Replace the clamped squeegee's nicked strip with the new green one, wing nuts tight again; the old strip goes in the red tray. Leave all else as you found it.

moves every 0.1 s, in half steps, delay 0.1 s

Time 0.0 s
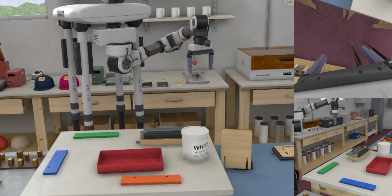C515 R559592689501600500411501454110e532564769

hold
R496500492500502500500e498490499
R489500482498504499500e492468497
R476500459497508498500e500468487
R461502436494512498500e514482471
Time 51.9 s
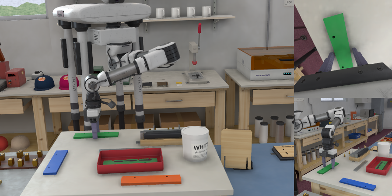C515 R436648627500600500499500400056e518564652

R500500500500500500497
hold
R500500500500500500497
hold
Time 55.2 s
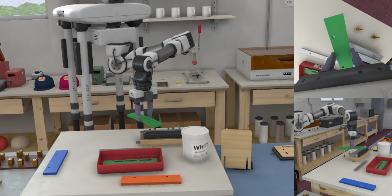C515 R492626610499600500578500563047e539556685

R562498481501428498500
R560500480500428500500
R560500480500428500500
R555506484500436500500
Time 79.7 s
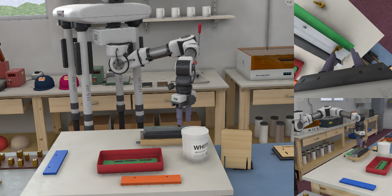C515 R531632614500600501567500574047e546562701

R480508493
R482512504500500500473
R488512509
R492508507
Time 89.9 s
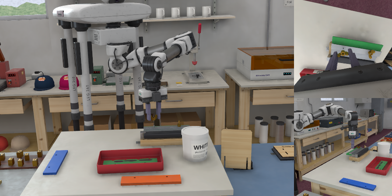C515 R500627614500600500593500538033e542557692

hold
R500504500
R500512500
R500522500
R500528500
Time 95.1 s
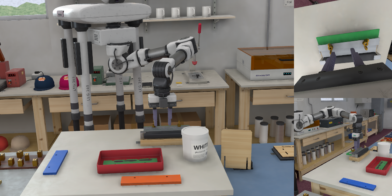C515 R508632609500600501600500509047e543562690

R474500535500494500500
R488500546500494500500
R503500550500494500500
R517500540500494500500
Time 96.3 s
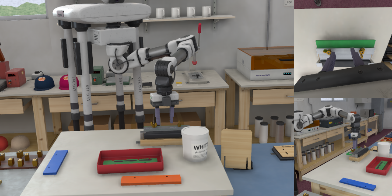C515 R511632613499600501598500521047e544561695

R465500494498498499500e494502481
R468500506e498502493
R480500510
R485500506
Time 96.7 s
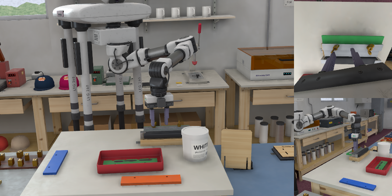C515 R505632611500600500597500523047e543562691

R482500501
R479502502
R483510510
R489514514500500500473
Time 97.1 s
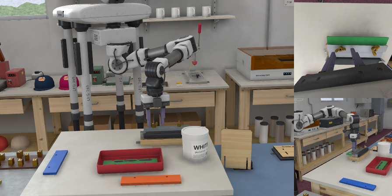C515 R501632611500600500597500523048e542561690

R495512514
R500506507
hold
hold
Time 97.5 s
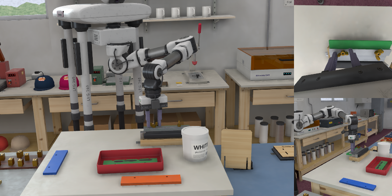C515 R500634614500600500597500523033e543562691

hold
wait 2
R502500501500542500500
R502500501500586500500
R502500501500608500500
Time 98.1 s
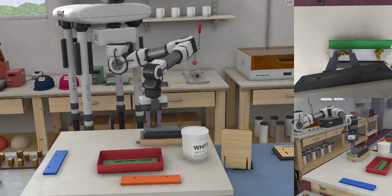C515 R500634614500600500599500513033e543562691

R502500501500610500500
R502500501500612500500
R502500501500612500500
R502500501500610500500
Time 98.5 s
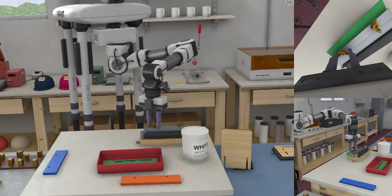C515 R500634614500600500580500440033e544566691

R502500501500610500500
R502500501500612500500
R502500501500606500500
R502500501500570500500
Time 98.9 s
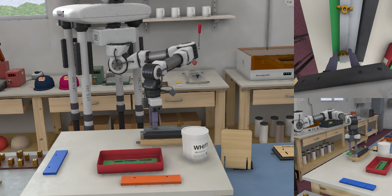C515 R500635614501600500515500401033e544569691

hold
hold
hold
R502500501500504500515
hold
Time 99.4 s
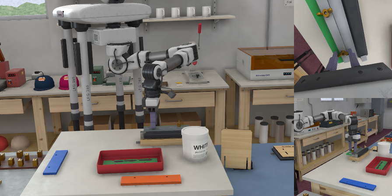C515 R500635614501600500486500401033e544570691

hold
hold
hold
hold
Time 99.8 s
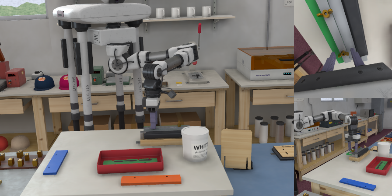C515 R500635614501600500485500401048e545570691

R500496500
R500486500
R499468502
R497448508
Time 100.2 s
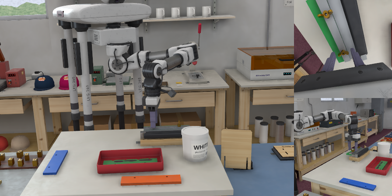C515 R500633614501600500484500401048e544570691

R493432520
R486424535
R482424547
R480428553
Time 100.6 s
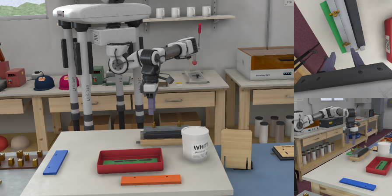C515 R498619619501600500484500401048e544563695

R482440547
R488458533
R494478518
R497492508
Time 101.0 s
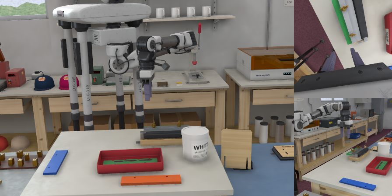C515 R495608627501600500484500401048e544557701

hold
hold
hold
hold
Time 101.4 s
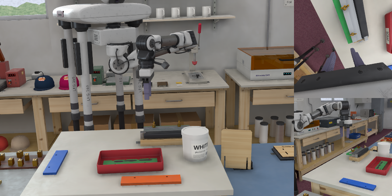C515 R494607628501600500484500401048e544556702

hold
hold
hold
hold
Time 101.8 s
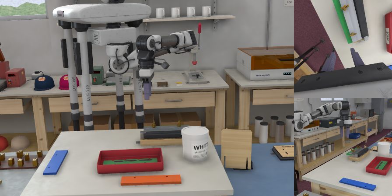C515 R494607628501600500484500401048e544556702

done
